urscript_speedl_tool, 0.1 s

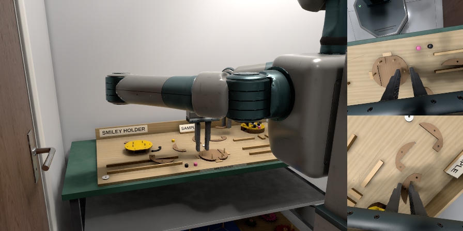R 265 454 1391, 0 100 0, -73 0 68, 22. L 113 457 1102, 0 100 0, -96 0 -27, 28. Base. Camera 1334, 0 28 96, 100 1 0

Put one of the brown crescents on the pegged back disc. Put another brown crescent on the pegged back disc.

speedl(in_tool([0.261, -0.097, -0.005, 0.01, -0.02, -1.05]), a=5) # right
rq_move(224) # right
speedl(in_tool([-0.169, 0.102, -0.005, 0.00, 0.00, 0.10]), a=5) # left
rq_move(200) # left
set_base([0.000, 0.000, 0.00])
